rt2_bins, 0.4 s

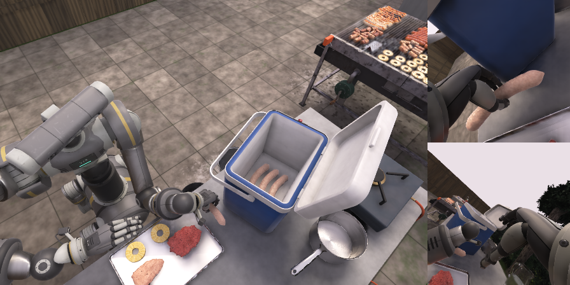R 563 33 309, 11 73 -67, 11 66 74, 81, tips 13 -11 103, 18 89 104, 3 89 106, -10 90 102, -24 88 86. L 569 323 65, 9 8 -99, 16 -98 -6, 25, tips 13 -20 105, 18 -58 105, 3 -58 105, -10 -57 102, -23 -54 91. Camera 873 84 1047, -46 36 -81, 58 81 3

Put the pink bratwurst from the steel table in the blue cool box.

0 128 128 128 128 128 128 0 128 128 128 128 128 128 128 128 128 128 128 128 128 128 128 133 114 174 128 128 128 223 128 128 128 128 128 128 128 128 128 128 128 128 128 128 128
